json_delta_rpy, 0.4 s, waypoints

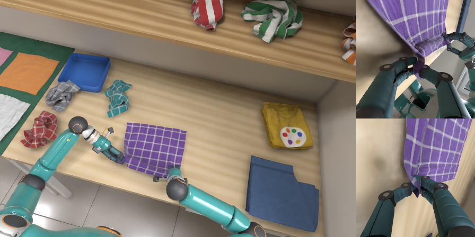R 467 -144 817, 52 14 -84, 82 20 54, 0, tips 0 -4 143, 12 1 146, -12 1 145. L 465 87 823, -15 -74 -65, -14 -64 76, 0, tips 0 2 141, 12 -4 145, -12 -2 144. Base. Camera 101 -195 1842, 53 8 -84, 24 -97 6

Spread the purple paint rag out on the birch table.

{"right": {"position": {"x": -13.2, "y": -0.7, "z": -5.3}, "rotation": {"roll": 0.0, "pitch": 0.7, "yaw": 0.0}, "thumb": {"thumb_x": 0.0, "thumb_y": 23.8, "thumb_z": -15.3}, "index": {"index_x": 0.0, "index_y": -22.1, "index_z": -13.3}, "middle": {"middle_x": 0.0, "middle_y": -19.9, "middle_z": -11.5}}, "left": {"position": {"x": -12.5, "y": -0.9, "z": -7.4}, "rotation": {"roll": 1.0, "pitch": -0.8, "yaw": -2.4}, "thumb": {"thumb_x": 0.0, "thumb_y": -19.5, "thumb_z": -12.8}, "index": {"index_x": 0.0, "index_y": 17.9, "index_z": -10.7}, "middle": {"middle_x": 0.0, "middle_y": 15.4, "middle_z": -9.0}}, "base": {"forward": 0.0, "left": 0.1, "turn_left": 0.0}}
